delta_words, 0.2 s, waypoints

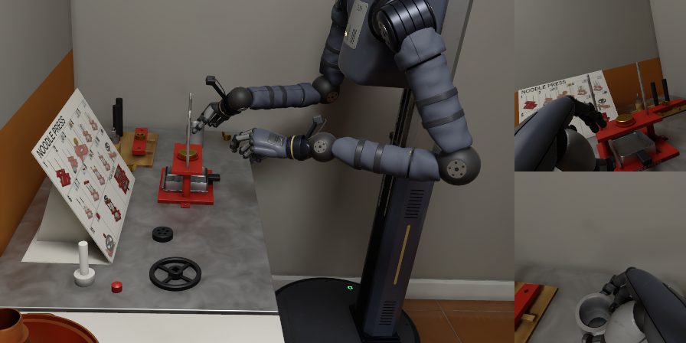R -136 665 1727, -63 77 1, 1 0 100, 36, tips 15 11 124, 15 81 125, 6 44 74, -10 41 65, -21 39 59. L 24 582 1347, -53 71 46, 82 56 8, 42, tips 15 -19 125, 23 -75 126, 6 -76 125, -10 -41 66, -21 -39 60. Base. Camera 738, 4 42 90, 100 -9 0

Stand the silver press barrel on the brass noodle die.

R up 2 near 1 ccw 1 close 16t501524496i502478496m500500498r500500497l501500497 L down 1 away 1 tipaway 0 open 1t500501500i500500500m499500500r500500500l500500500 B500500500
